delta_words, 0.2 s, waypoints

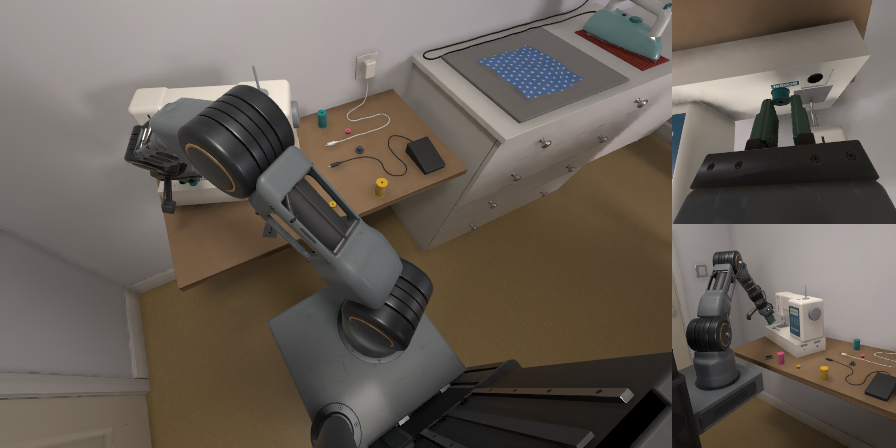R -381 562 482, -10 89 44, -99 -3 -17, 19. Base. Camera 705, 0 86 51, 100 0 0

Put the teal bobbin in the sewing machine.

R left 44 down 2 away 9 ccw 3 tipright 1 close 5 B500500500
